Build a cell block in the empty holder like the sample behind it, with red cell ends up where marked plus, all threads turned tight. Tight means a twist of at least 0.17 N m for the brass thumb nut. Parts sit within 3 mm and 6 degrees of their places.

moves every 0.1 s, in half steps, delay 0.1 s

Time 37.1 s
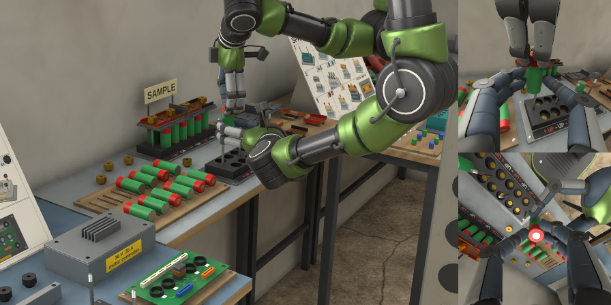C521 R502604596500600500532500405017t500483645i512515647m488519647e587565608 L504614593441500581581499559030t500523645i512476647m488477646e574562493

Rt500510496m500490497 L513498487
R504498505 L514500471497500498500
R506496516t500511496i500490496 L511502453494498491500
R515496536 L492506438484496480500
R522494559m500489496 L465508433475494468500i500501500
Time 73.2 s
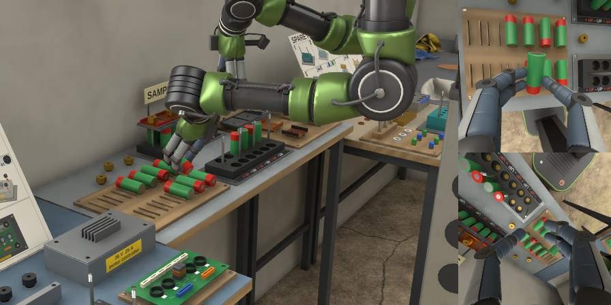C521 R502598597500600500532500405029t500476646i512523646m488523646e586565608 L480625569469586541566488575021t500518644i512481646m488481646e564565507

L552468549552510549500
L555474551552510552500
L559480552551508554500
L563486554548508554500
L563490557546506555500
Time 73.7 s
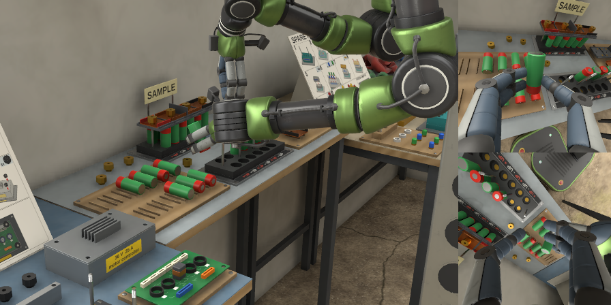C521 R502598596500600500532500405029t500476646i512523646m488523646e586565607 L490618581448549570575488565021t500518644i512481646m488481646e580562500

L564490560544506554500
L562492556541506552500
R502508501 L551492547533504542500
R502516501 L536492532523502531500
R502524501 L520494520514500519500
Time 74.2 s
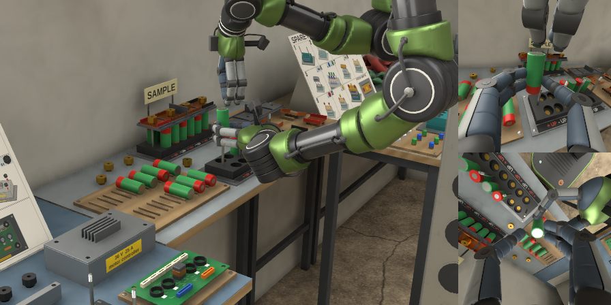C521 R502598596500600500532500405029t500476646i512523646m488523646e586565607 L502615592440507580580498560021t500518644i512481646m488481646e576562493

R503526499 L511496509
R503524499 L505498503502502504500
R503518499
R503512499
hold
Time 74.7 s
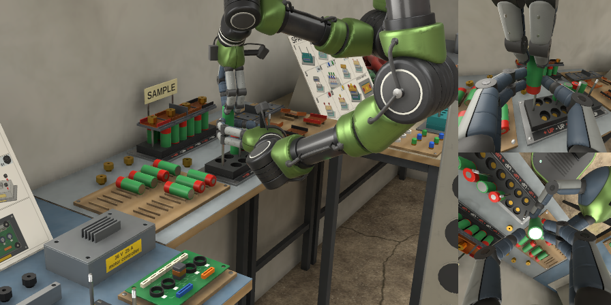C521 R502603597500600500532500405029t500476646i512523646m488523646e587565608 L504615594441500580580500559021t500518644i512481646m488481646e573562493

hold
hold
Rt500504500i500497500m500497500
Rt500505500i500496500m500496500
Rt500505500m500496500
Rt500505500i500496500m500496500
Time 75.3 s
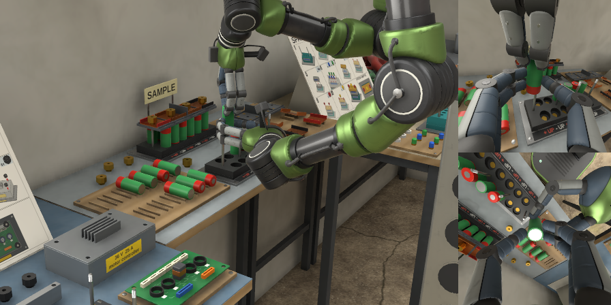C521 R502604596500600500532500405023t500480646i512520646m488520646e587565608 L504615594441500581581500559021t500518644i512481646m488481646e573562493

Rt500501500i500496500m500496500
Ri500496500m500501500
Ri500496500m500501500
Rt500502499i500501500m500499500
Rt500507498i500497499m500495499
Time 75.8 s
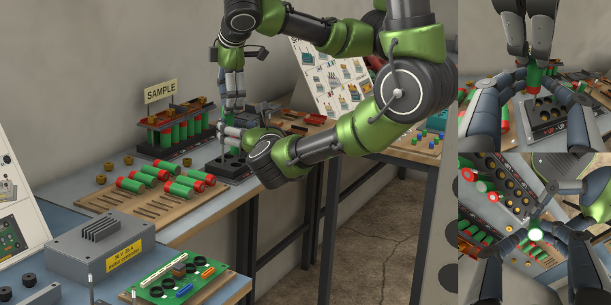C521 R502604596500600500532500405021t500480646i512516647m488520647e587565608 L504615594441500581581500559021t500518644i512481646m488481646e573562493

Rt500511496i500494498m500492498
Rt500509497i500494498m500493498
Rt500509497i500493498m500492498 L503498499
hold
hold
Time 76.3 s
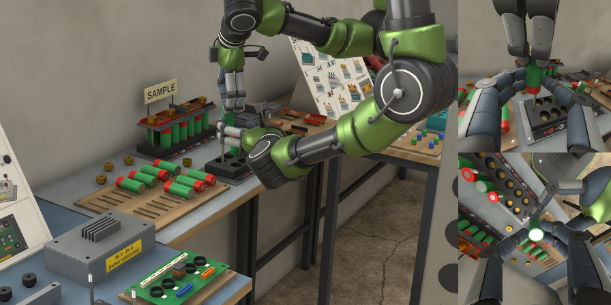C521 R502604596500600500532500405018t500483645i512516646m488518647e587565608 L504615594441500581581500559021t500518644i512481646m488481646e573562493

Lt500492498i500507499m500508498
Rm500492497 Lt500497499i500502499m500503499
Ri500493497 Lt500501500i500499500m500499500
Rt500510496m500491497 Lt500502500i500498500m500498500
Lt500503500i500497500m500497500
Lt500503500i500497500m500497500
hold
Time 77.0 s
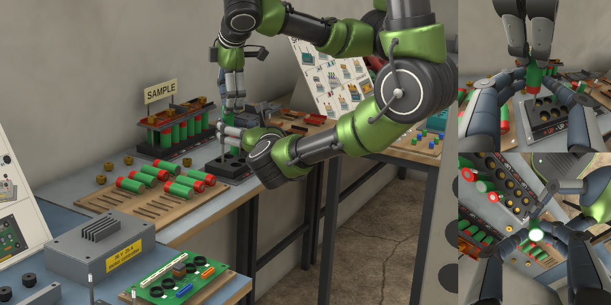C521 R502604596500600500532500405017t500483645i512516646m488518647e587565608 L504615594441500581581500559026t500521645i512478646m488478647e573562493

Ri500492498 Lt500503500m500498500
Rt500510496i500492497 Li500499500m500498500
L508498491t500503500i500499500
R503498502t500511496m500490496 L515500481498498499500t500502501
R510496511502506501500 L513502465494498494500
R518494523501512503500i500491497m500489496 L503504457490500486500m500501500
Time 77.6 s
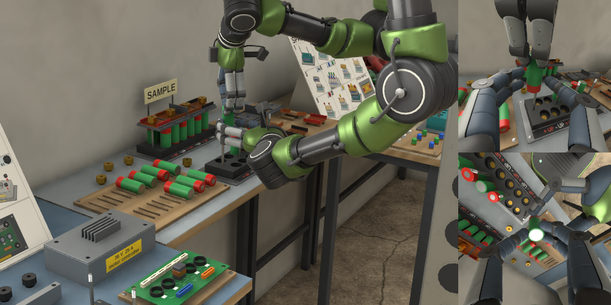C521 R502604597500600500532500405017t500483645i512515646m488518647e587565608 L504614593441500580580500559033t500525645i512476646m488475647e574562492

R533492545500524504500 L474506460480500471500
R545492567498534506500 L443510466471498460500
R555490585498542506500 L416510473462496452500t500499500
R558490596498546506500 L402512476457496449500
R558492596501550503500 L399512476453494447500i500501500
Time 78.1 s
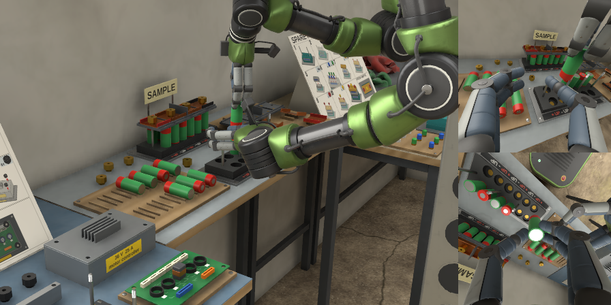C521 R509603606497600500514500401017t500483645i512515646m488518646e594566611 L498617585443524578579493560033t500526646i512476646m488476647e581561496

R553500588500552500500 L400514475452494446500
R547510568500548496500 L403516474449492446500
R538522548503542492500 L403518474449492446500t500499500i500499500
R527536529503528492500 L405520478445488449500i500501500
R516546515502516494500 L410522481446488451500
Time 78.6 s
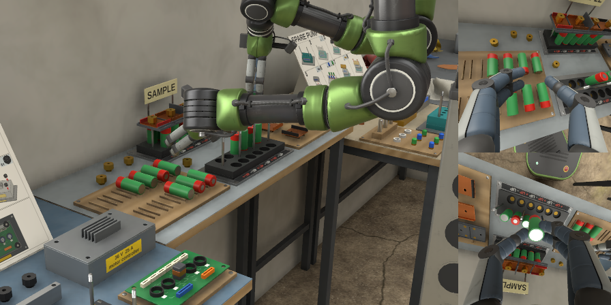C521 R519604623497600500480499402017t500483645i512515646m488518646e601566612 L477621580458568560573485567032t500525646i512476646m488476647e566565506

R508558505 L414522486445488453500i500501500
R504566500 L419524486445486453500t500499500i500499500
R503568499 L426522486445484456500i500500501m500501500
R501566498 L433524486446484459500
R501552498 L449528487455488467500i500501500
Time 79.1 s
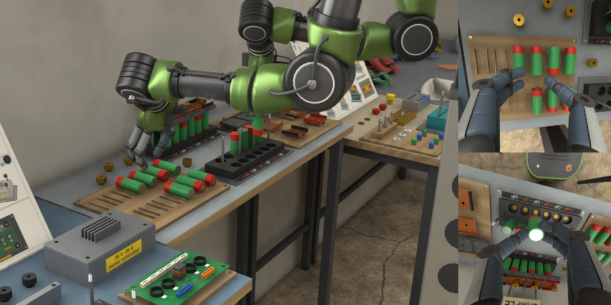C521 R521616625500600501473501404017t500483645i512515646m488518646e602566612 L459627576483596524562491578031t500524646i512476646m488476647e537565517

R503538499 L464532489464490475500
R503520499 L484532492478494486500t500501500
L493524496
L501514498
hold
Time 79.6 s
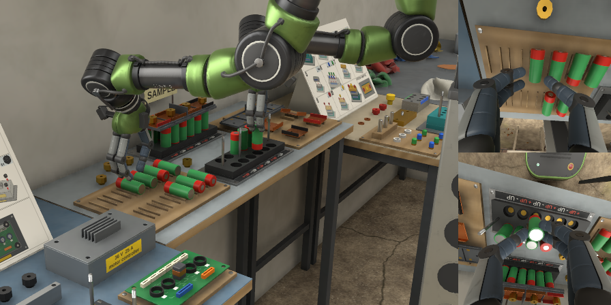C521 R521624625500600501473501404017t500483645i512515646m488518646e602566612 L452634573500600500555500583030t500524646i512477646m488477647e520559525

L503502499
hold
hold
hold
R503500499497500501500 L502500501
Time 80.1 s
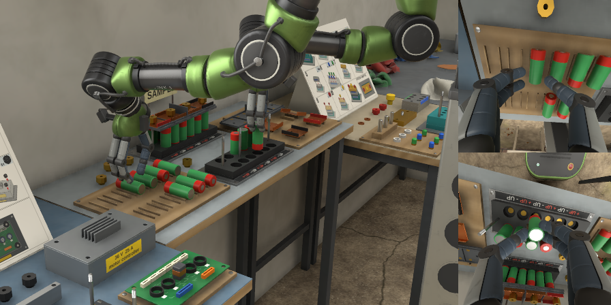C521 R521624625500600501473501404017t500483645i512515646m488518646e602566612 L452635573500600500555500583030t500524646i512477646m488477647e519559526

R503500499493500503500 L501502503
R503504499492500502500 L501506503
R503508499 L501508503
R503510499 L502512501
R503510499 L502512501
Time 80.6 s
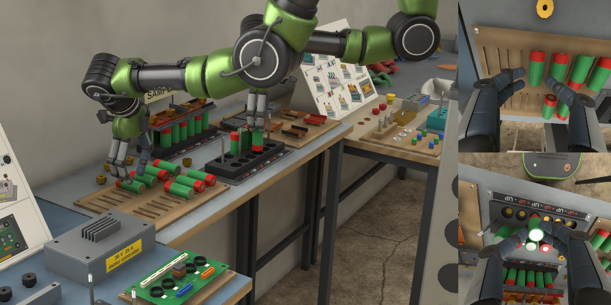C521 R521625625499600497473497404017t500483645i512515646m488518646e603566612 L451636574500600500555500583030t500524646i512477646m488477647e519558526

R503510499 L501512498
R503512499 L503512499
R503512499 L503514499
R503512499 L503512499
R500510500 L500512500
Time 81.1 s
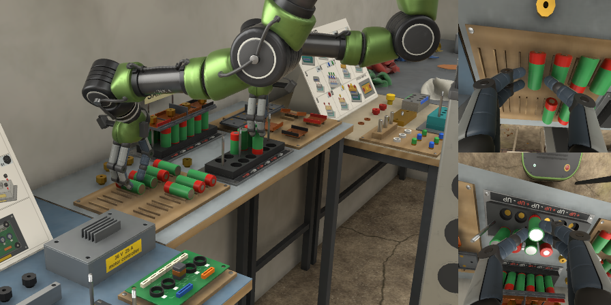C521 R521627625499600497473497404017t500483645i512515646m488518646e603566612 L451639574500600500555500583030t500524646i512477646m488477647e518558526

R500510500 L503512499
R500508500 L503510499
L503506499
hold
hold
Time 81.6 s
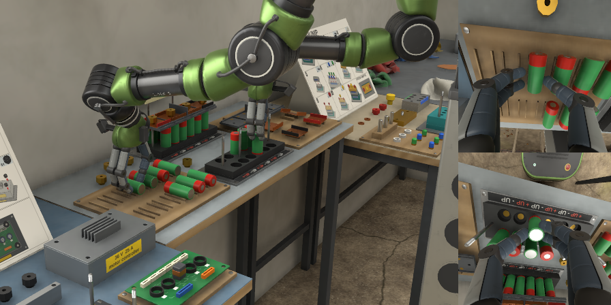C521 R521630625499600497473497404017t500483645i512515646m488518646e603566612 L451641574500600500555500583028t500522645i512477646m488477647e517558527

R503500499t500505498i500495498m500494498 Lt500496500i500505500m500505500
Rt500499500i500499500m500499500 L502502501
Rt500499500i500502500m500502500 Lm500505500
Rt500498500i500503500m500503500 Lt500501500i500501500m500501500
Rt500498500i500503500m500503500 Lt500496499i500504499m500504499
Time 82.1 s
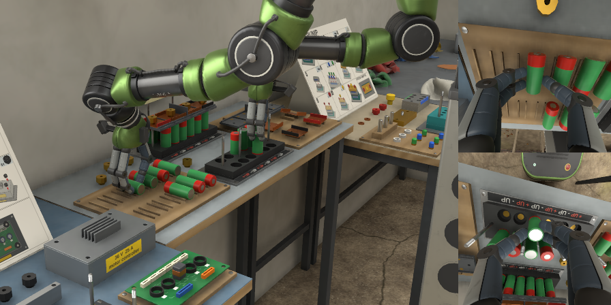C521 R521630625499600497473497404019t500481645i512516646m488519647e603566612 L451641574500600500555500583023t500520645i512480647m488480647e517557527

Lt500491497i500507498m500507498
Lt500487495i500510496m500510496
Rt500499500i500502500
Rt500499500i500502500 Lt500488496i500510497m500510497
Rt500499500i500502500
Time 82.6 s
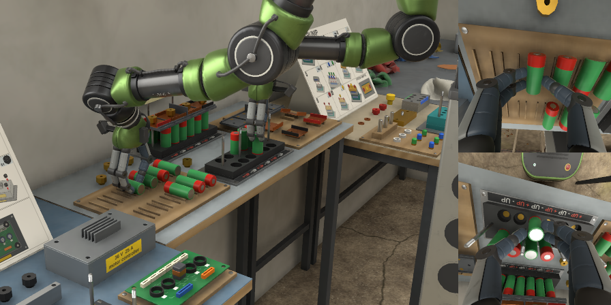C521 R521630625499600497473497404024t500479645i512519646m488521647e603566612 L451642574500600500555500583021t500519644i512481646m488481646e517557527

Rt500499500
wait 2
R503492499 L503488499
R503482499 L504474500502502501500
R501460498 L508456503508504505500
R499438497499496502500t500499500i500501500m500501500 L515446507517506511500
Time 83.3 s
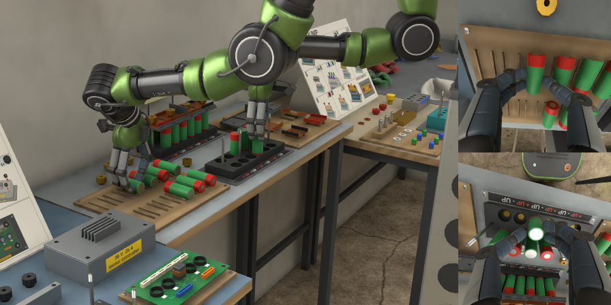C521 R521629625499600497473497404026t500478645i512521646m488521647e603566612 L451640574500600500555500583021t500519645i512481646m488481646e517558526

R495414490501488503500 L530444512531508522500
R488398478503478502500t500498500i500502500 L544446516543510530500
R475392461505466503500 L560450517552512538500
R464396444505454503500m500501500 L568450517556514543500
R451416424503448502500 L575452517557514548500
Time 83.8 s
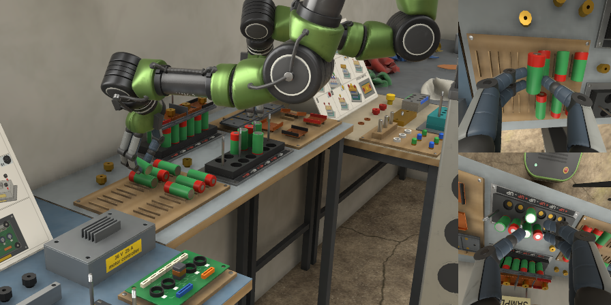C521 R519612622498600498483498401029t500476645i512522646m488522647e603566612 L457629577485596523561491579021t500519645i512481646m488481646e534564519

R444438410503446499500 L577454520556512550500
R438460399502450497500 L580462523556510550500
R439474402502454497500 L584468525553508550500
R450484418499464497500 L590476526552508549500
R466490441499474497500 L595482529549506550500
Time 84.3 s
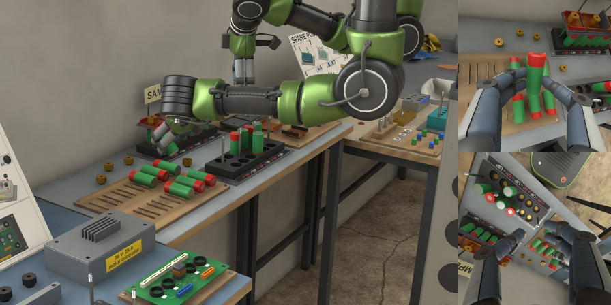C521 R507599604499600500520500402030t500476645i512523646m488523647e591566610 L472620583459569560572485568021t500518645i512481646m488481646e562566508

R483494468 L600486533550506553500
R492498486 L605490533547504556500
R499500497499498502500 L605492533545504557500
L599490530540502553500
R502508501 L580490523532502544500
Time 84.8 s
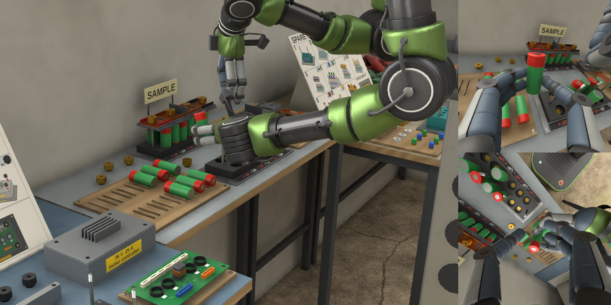C521 R502598597500600500531500405030t500476645i512523646m488523647e586565607 L493616590443525578579492560021t500518645i512481646m488481646e576562498

R503516499 L557492515523502531500
R503524499 L531494508
R503526499 L516496505
R502524501
R502518501
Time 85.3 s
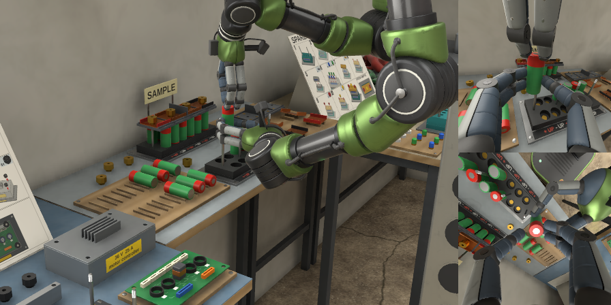C521 R502601597500600500531500405030t500476645i512523646m488523647e587565608 L504614594441501581581499559021t500518645i512481646m488481646e574562493

R503510499
R503506499
hold
hold
hold
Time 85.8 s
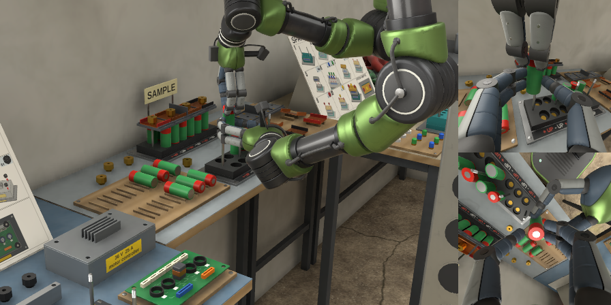C521 R502604597500600500531500405030t500476645i512523646m488523647e587565608 L504614594441501581581499559021t500518645i512481646m488481646e574562493

Rt500503500i500496500m500496500
Rt500504500m500495500
Rt500504500i500496500m500495500
Rt500504500i500496500m500495500
Rt500504500i500496500m500495500
Rt500504500i500496500m500500499
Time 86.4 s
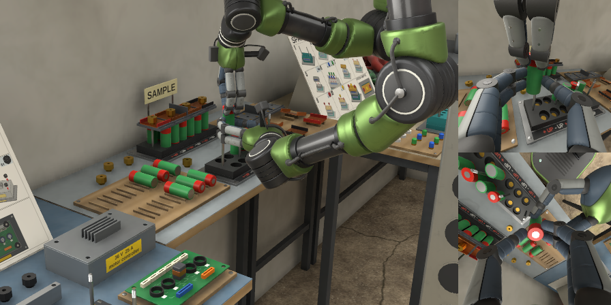C521 R502604597500600500531500405021t500480645i512518646m488518647e587565608 L504614594441501581581499559021t500519645i512481646m488481646e574562493

Rt500499500i500501500m500498499
Rt500504498i500497499m500494498
Rt500509496i500493497m500490497
Rt500509497i500493498m500491498
hold
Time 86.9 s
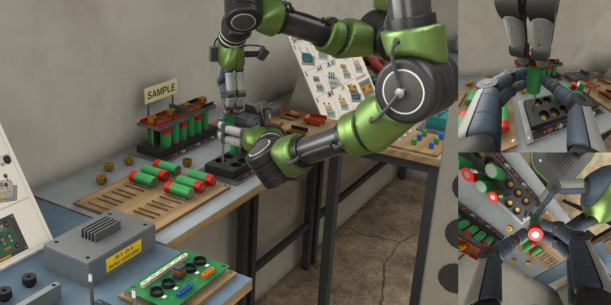C521 R502604597500600500531500405018t500482645i512517646m488517646e587565608 L504614594441501581581499559021t500519645i512481646m488481646e574562493

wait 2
Ri500494498
Lt500492497i500508497m500508497
Lt500497499i500503499m500503499
Lt500501500i500499500m500499500
Lt500502500i500498500m500498500
Lt500503500i500497500m500496500
Lt500504500i500496500m500496500
hold
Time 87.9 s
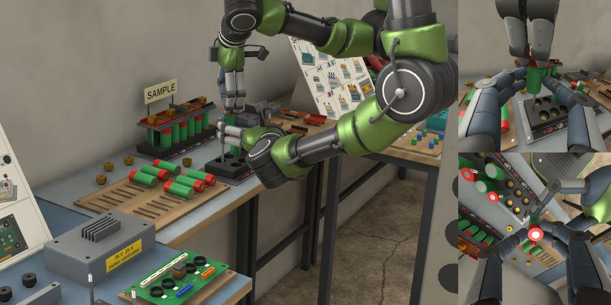C521 R502604597500600500531500405018t500482645i512516646m488517647e588565608 L504614594441501581581499559025t500521645i512479647m488479647e574562493

Li500497500m500497500
L504500498t500502500
L509500489m500499500
R503498502 L515500481
R508496510 L513502468496500495500
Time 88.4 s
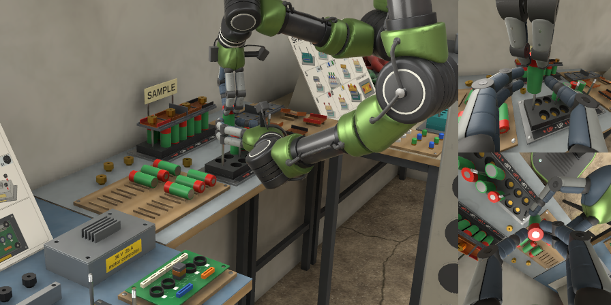C521 R502604597500600500531500405018t500482645i512516646m488517647e587565608 L504614594441501581581499559033t500525645i512475647m488475647e574562492

R517494522502498501500 L505504463490500486500i500501500m500501500
R532492544 L474506470479500473500
R543490563501496503500 L444508481469500459500
R553492581501496503500 L415510491462498452500
R554494586501496503500t500508497m500491496 L403512496457496449500t500501501
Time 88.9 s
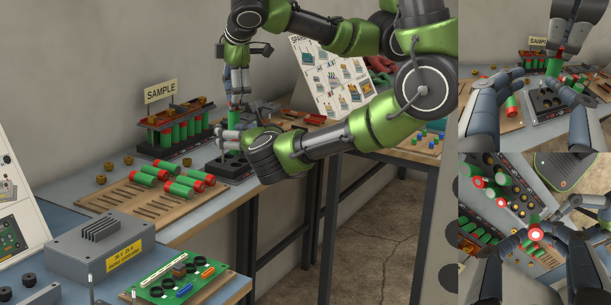C521 R506603603499600500532500405018t500482645i512516646m488517647e593566610 L502616587443516581581494558033t500526645i512476647m488476647e580561494

R550506579t500510496i500493497m500490496 L402514495453496447500t500498499i500503499m500503499
R541518562502498501500t500511496i500492497m500489496 L402512495450494447500t500499500i500501500m500501500
R529534540 L404514494449492449500t500499500i500499500
R518548521 L409516494449492449500t500501500i500499500
R509560508 L412520497447490450500t500500501
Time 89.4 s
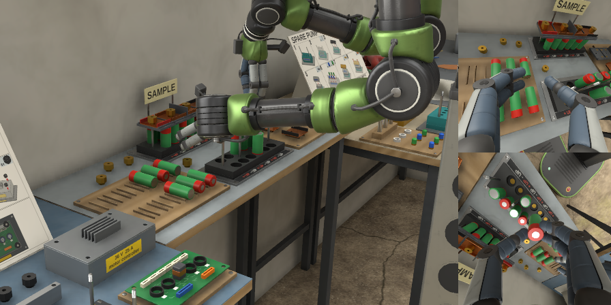C521 R515604617498600500534501406017t500482644i512516646m488517647e606566613 L484619587454556569576486563031t500525645i512477646m488477646e569565504

R503566502 L416522499446488451500
R502568501 L418524502445486453500
R503566499 L421524502445486456500t500499500
R503554499 L425524502444484457500
R504538498 L435526502445484460500
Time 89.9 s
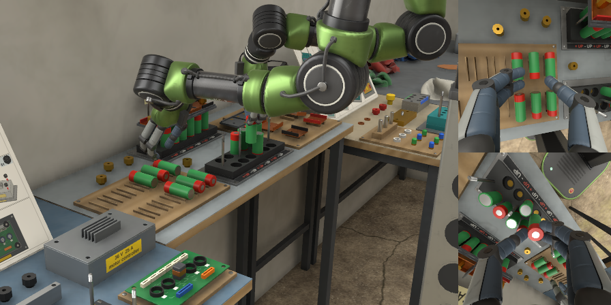C521 R516619619498600501534501406017t500482644i512516646m488517647e609566613 L464626586478591534565487575031t500525646i512477646m488477647e542565516

R501520498 L451530499452486467500
R503508499 L467532496463488476500
L483530497476494485500
L493524496
L499516497
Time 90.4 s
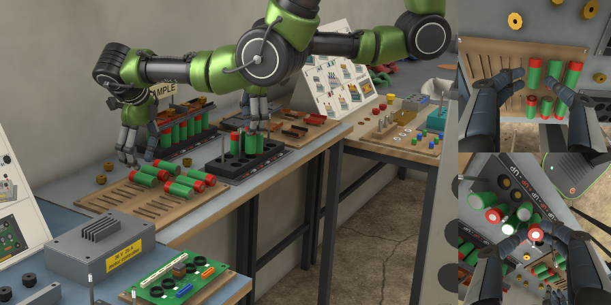C521 R516624619498600501534501406017t500482644i512516646m488517647e609566613 L454632585498600504556498583031t500524646i512477646m488477647e520558529

hold
hold
hold
hold
R501500498 L502500501
R500502496 L502502504500498500500
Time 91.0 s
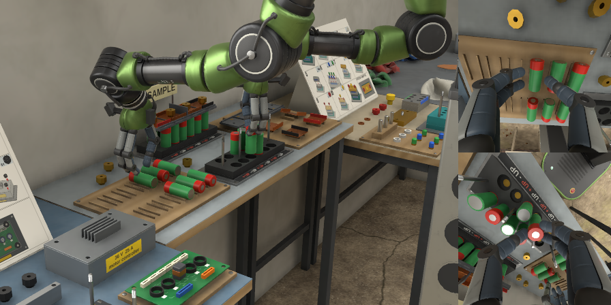C521 R516624619498600501534501406017t500482644i512516646m488517647e609566613 L454635585500600500556500583031t500524646i512477646m488477647e518557530

R502504494 L502506504
R503506495 L501508503
R502508497 L502512501
R501510498 L503512499
R501512498 L503514499
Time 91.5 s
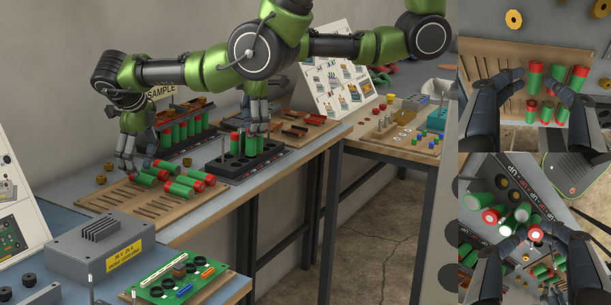C521 R516625618498600501534501406017t500482644i512516646m488517647e609566613 L454637585500600500555500584031t500524646i512477646m488477647e517557531

R503512499 L501512498
R503512499 L501512498
R503512499 L501512498
R501510498 L500512500
R501510498 L502512501
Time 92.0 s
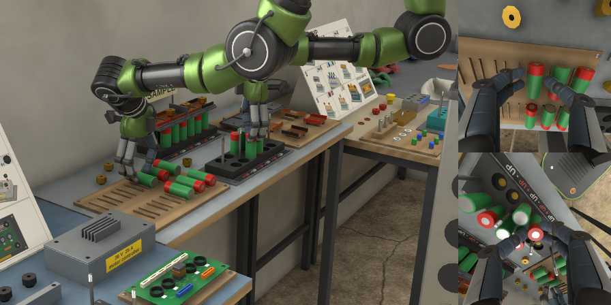C521 R516628618498600501534501406017t500482644i512516646m488517647e609566613 L454640585500600500555500583031t500524646i512477646m488477647e516556531

R501508498 L503510499
R502506501 L503506499
hold
Lt500503501
Rt500505498i500496498m500494498 Lt500497500i500504500m500505500
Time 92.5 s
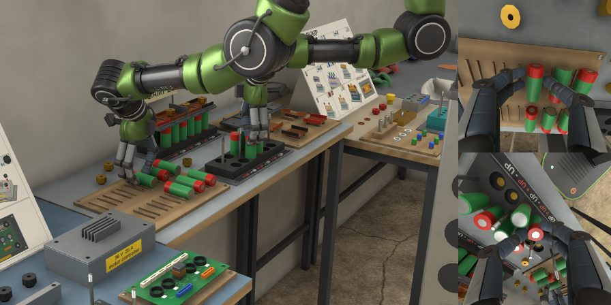C521 R516630618498600501534501406017t500482644i512516646m488517647e608566613 L453641585500600501555500583028t500522645i512477646m488477647e515556531

Rt500500499i500499500m500499500
Rt500498500i500502500m500502500 L503502499t500496500i500504500m500505500
Rt500498500i500503500m500503500 Lt500502500i500504500m500501500
Lt500499500i500501500m500502500
Rt500499500 Lt500494498i500504499m500506498
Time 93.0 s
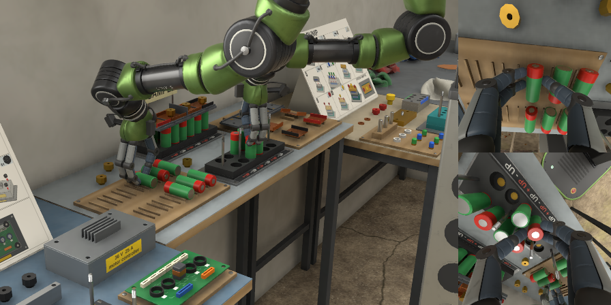C521 R516630618498600501534501406022t500480645i512518646m488519647e609566613 L454641585500600500555500583023t500520645i512480647m488480647e515556532

Lt500489496i500507497m500509497
Lt500487495i500509497m500510496
Lt500488496m500510497
hold
hold
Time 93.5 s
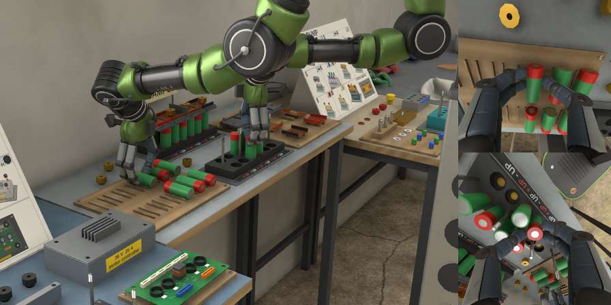C521 R516630618498600501534501406024t500479645i512519646m488520647e609566613 L454642585500600500555500583021t500519644i512481646m488481646e515556532

hold
hold
hold
hold
hold
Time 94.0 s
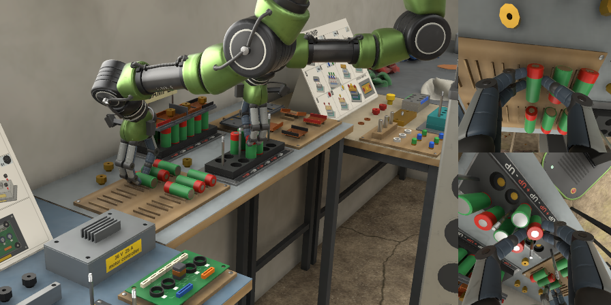C521 R516630618498600501534501406024t500479645i512519646m488520647e609566613 L454642585500600500555500583021t500519644i512481646m488481646e515556532

hold
hold
R501498498
R501490498 L504488498
R501478498500498500500 L504476498500498500500
R501454498 L509456501501494491500
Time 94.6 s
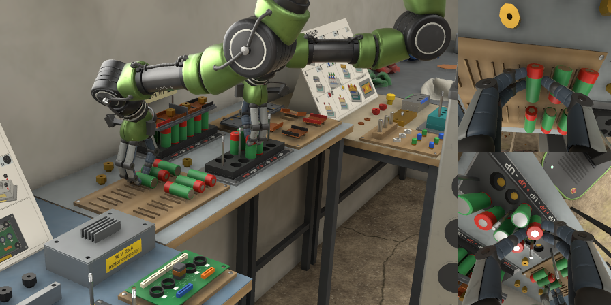C521 R516629618498600501534501406024t500479645i512519646m488520647e608566613 L454641585500600500555500583021t500518644i512481646m488481646e515556531

R500428496500494500500t500499500i500502500m500502500 L517442503502486482500
R494402487500484500500m500503500 L531440508504476464500
R487386475503470499500t500498501i500503501 L542444508505468451500
R476388456503454499500t500498501i500503501 L548450509506464442500
R463398439501444498500 L551452509506462438500
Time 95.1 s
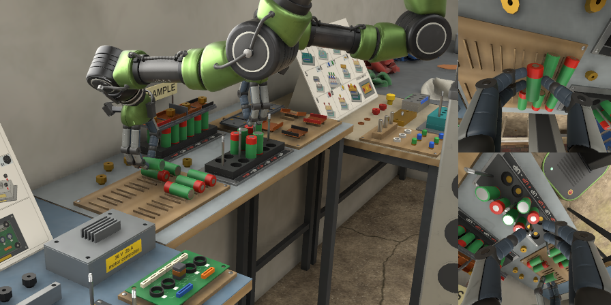C521 R515614616498600501542501409027t500478645i512521646m488522647e609566613 L458631586516599503544490589020t500518644i512481646m488481647e516556530

R448424417499436497500t500499500 L554454508505460437500
R443446407499436497500t500499500 L557458508504460434500
R449468416499446497500 L558464509504462434500
R462482436498462499500 L561470508506462435500
R480492464498480499500 L565476510504462434500
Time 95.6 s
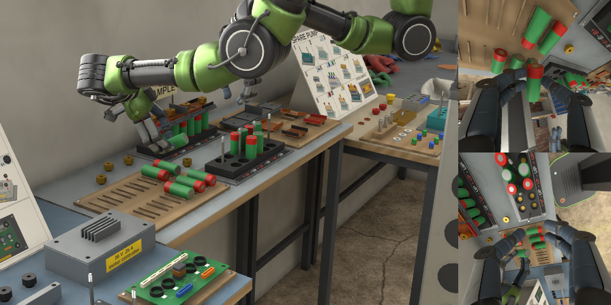C521 R505599601499600501576501435030t500476645i512523647m488523647e599566612 L470622589556581517508475596020t500518644i512481646m488481647e513555529

R492496483 L569480511504464434500
L571484512504464434500
L573488511504464434500
L573492511502466433500
L571494512502466433500
